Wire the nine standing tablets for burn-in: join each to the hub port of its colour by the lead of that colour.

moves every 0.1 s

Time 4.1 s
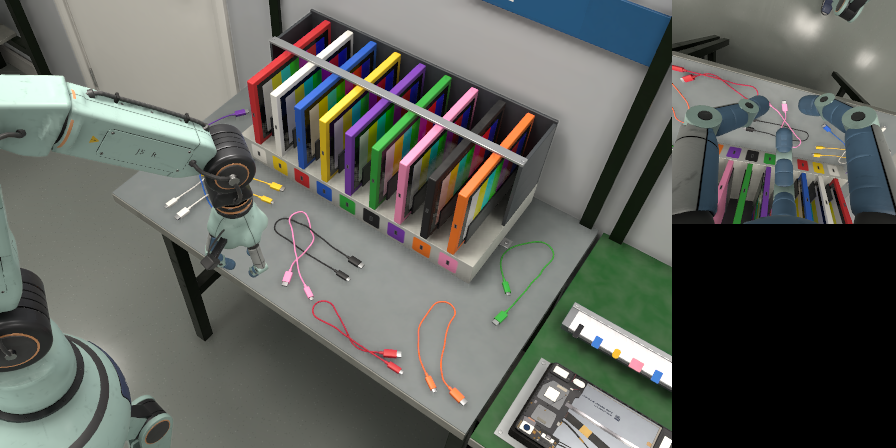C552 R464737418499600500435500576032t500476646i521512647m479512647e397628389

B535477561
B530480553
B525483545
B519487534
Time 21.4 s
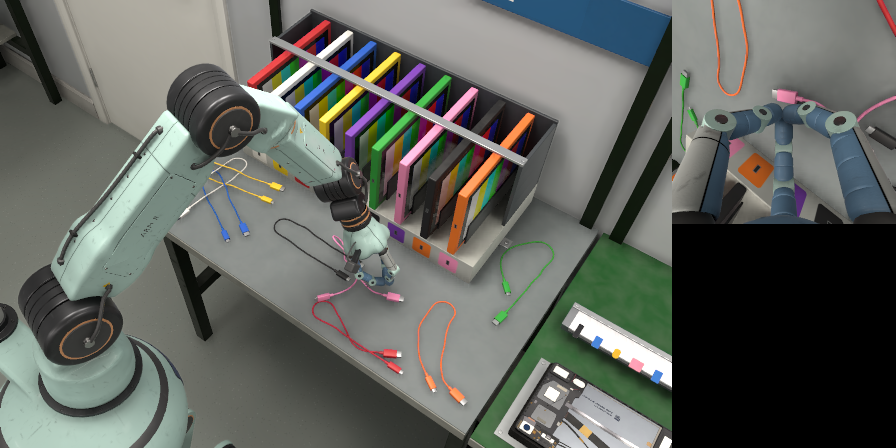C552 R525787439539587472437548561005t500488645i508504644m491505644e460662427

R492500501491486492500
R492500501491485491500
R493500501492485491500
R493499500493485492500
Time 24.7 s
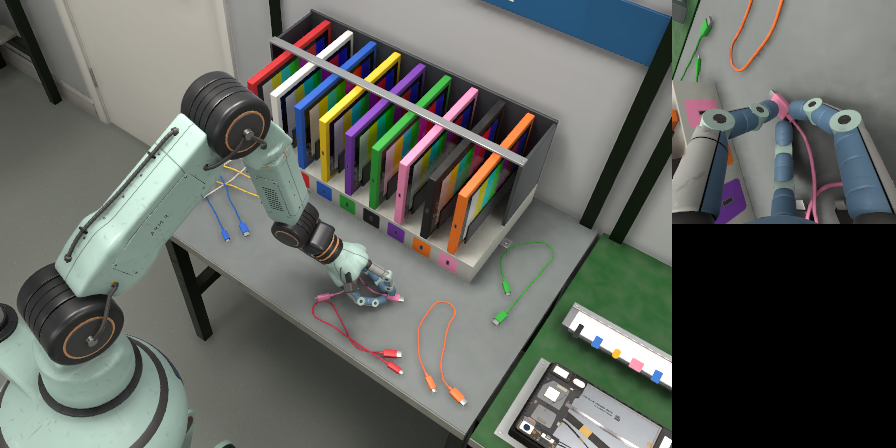C552 R526798438570569481434573518012t500485647i512507647m488507647e462671435

R500503500
R500503500
R500500500i501502500
Rm500502501
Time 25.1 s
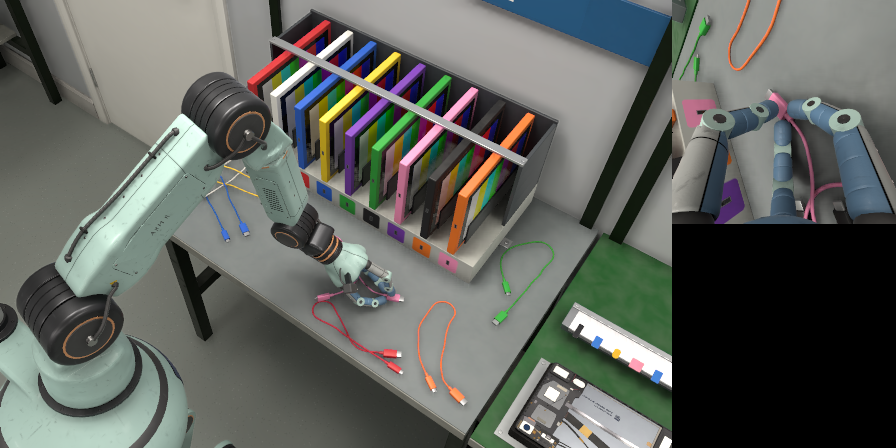C552 R525798438570569481434573518012t500485647i512506646m488506646e462672435

Ri501503501m499502501
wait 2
Rm499502500
Rt500503500i499501501m502500500
R500501500500499500500t500505500i496499500m504498500
R500502500t500505500i496498500
R500502500t500505500i495498500m505498500
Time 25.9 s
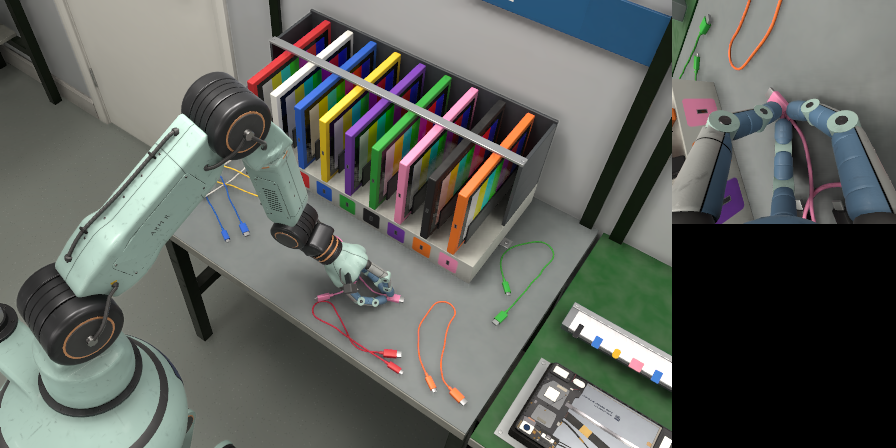C552 R525798438570569481434573518006t500489647i510505646m490505647e462672435

R500502501t500505500i496498500m505498500
Rt500505500i495498500m505498500
Rt500506500i499501500m501501500
Rt500504499i497500499m503500499
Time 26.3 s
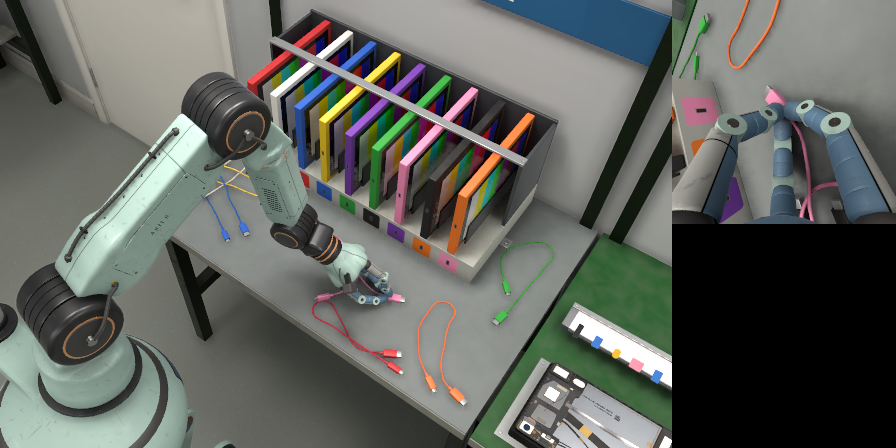C552 R525798438570568481434573518000t500493648i508503647m492503647e462672435

Rt500508496i490496495m510496495
Rt500508495m511495495
hold
hold
hold
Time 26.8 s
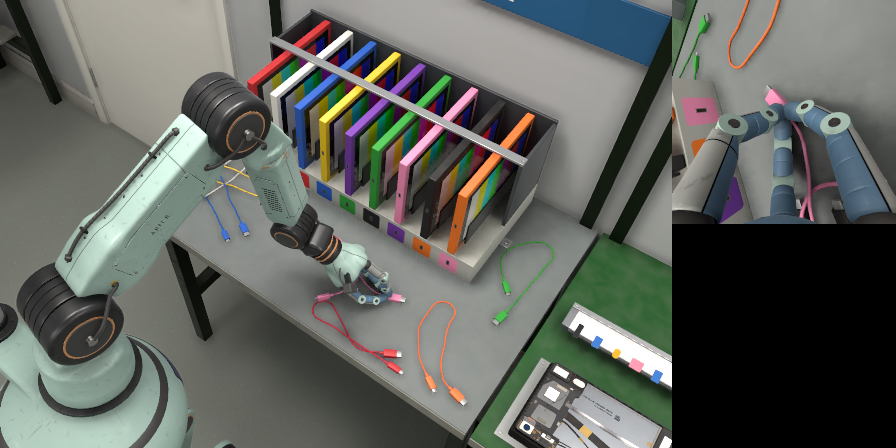C552 R525798438570568481434573518000t500493647i508503647m493503648e462672435

Ri490496495
R501500499
R501498499
R500493500
R500488500
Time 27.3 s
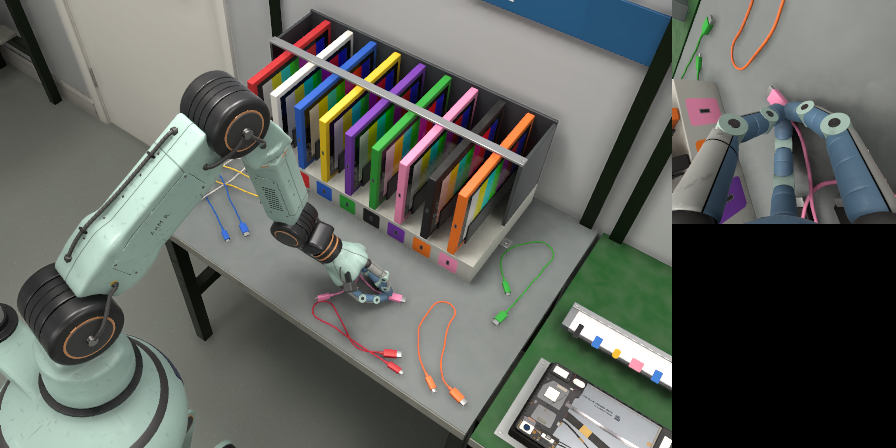C552 R525796438570569481434573518000t500494647i508503647m493503648e462671435

R500484500
R500481500
R500485500
hold
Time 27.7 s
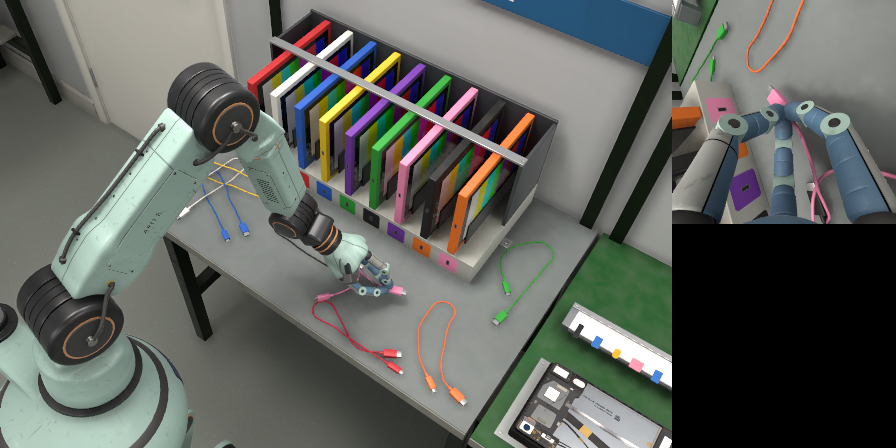C552 R525790438570569481434573518000t500494647i508503647m493503648e459665432

hold
hold
hold
hold
R499500501
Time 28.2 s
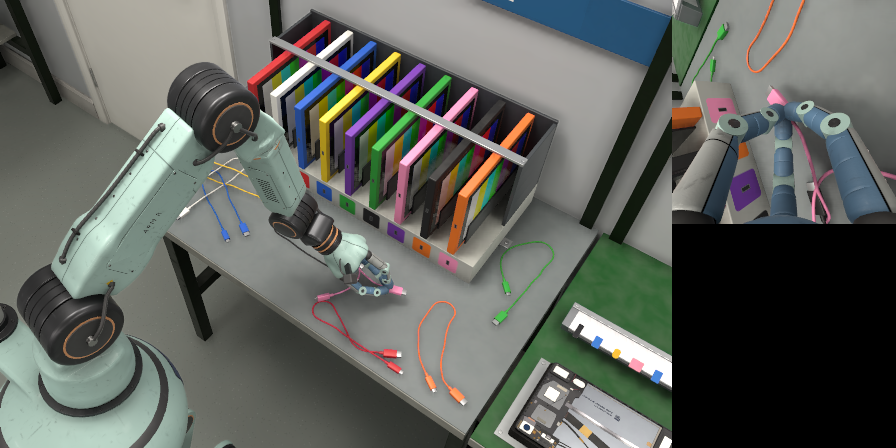C552 R525790438570569481434573518000t500494647i508503647m493503648e459665432

R498500502 B500498500
R497500503 B500496500
R496500503 B500493500
R494500505 B500492500
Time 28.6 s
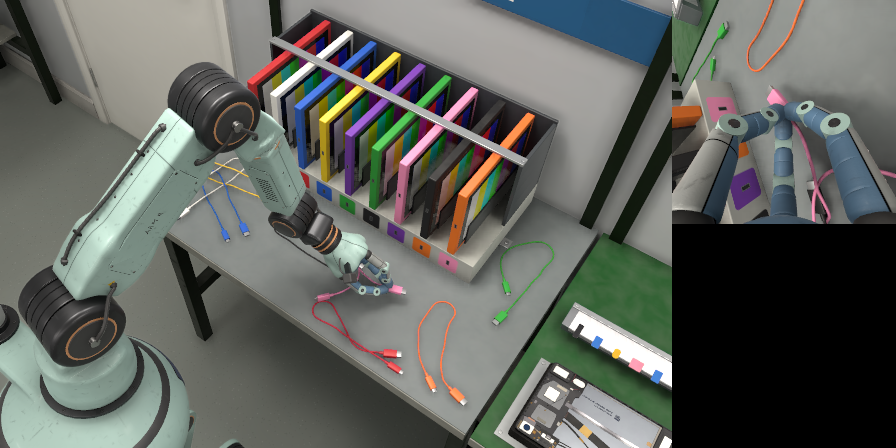C552 R525790438570568481434573518000t500494647i508503647m493503648e459665432

R493500506 B500490500
R491500507 B499489500
R490500508 B499487500
R490500508 B500486500
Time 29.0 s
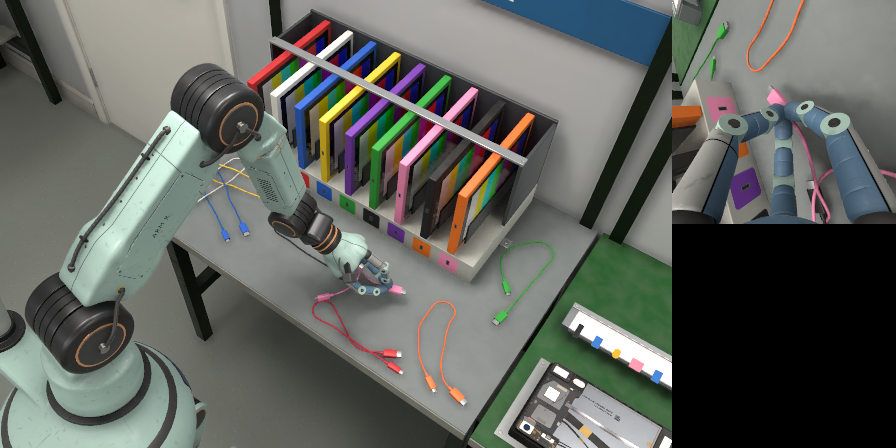C552 R525790438570568481434573518000t500494647i508503647m493503648e461665431

R489501509 B500486500
R489501510 B499485500
R487500511 B499484500
R488500510 B500484500
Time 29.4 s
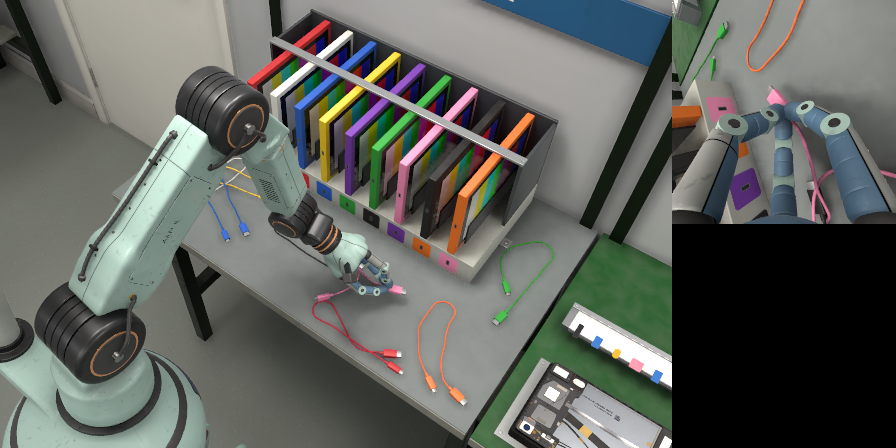C552 R525790438571568481434573518000t500494647i508503647m493503648e463665430

R488500510 B500484500
R488500510 B499484500
R488500510 B499485500
R489500508 B500486500
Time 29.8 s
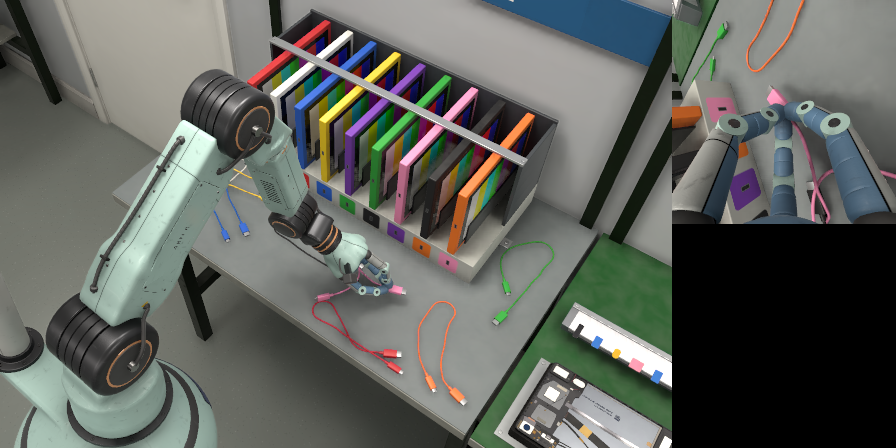C552 R525790438570568481434573518000t500494647i508503647m493503648e465665428

R489500509 B500487499
R491500508 B500488499
R492500507 B499489500
R493500506 B499491501
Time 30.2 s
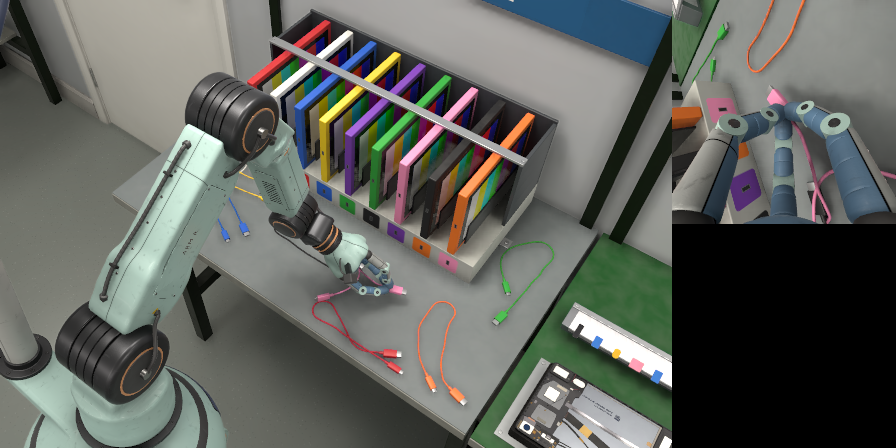C552 R525790438570568481434573518000t500494647i508503647m493503648e466665427

R494500505 B500492500
R496500504 B500494500
R498501503 B500496500
R498500501
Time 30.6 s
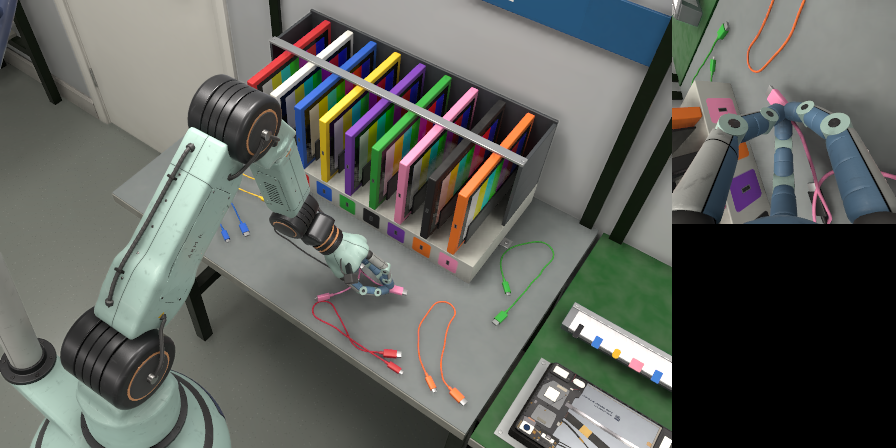C552 R526790438570568481434573518000t500494647i508503647m493503648e467665426

hold
hold
hold
hold
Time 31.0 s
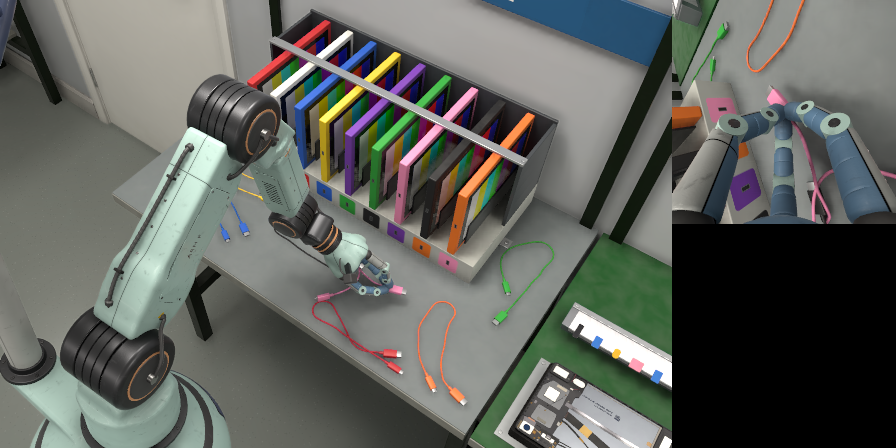C552 R525790438570568481434573518000t500494647i508503647m493503648e467665426

R500496500
R500493500
R501494500497497499500
R503497500493494498500
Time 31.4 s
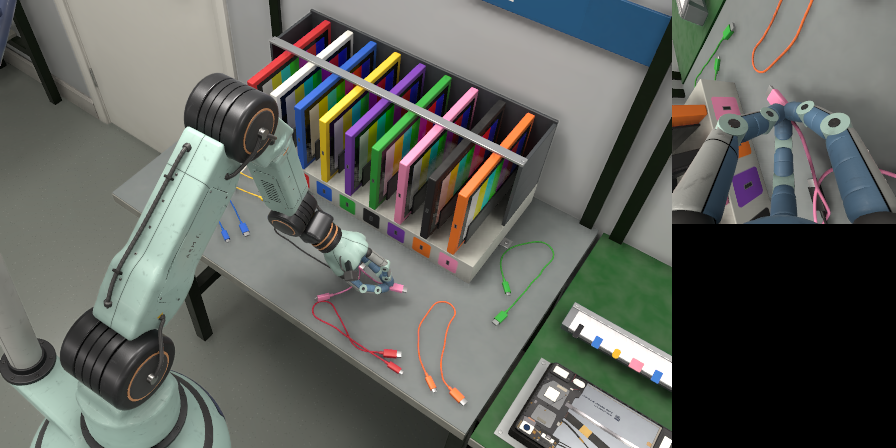C552 R526788438572567481434574513000t500494647i508503647m493503648e466663425

R505499499490491497500
R506499499488489496500
R506499499487489496500
R506498499486489495500
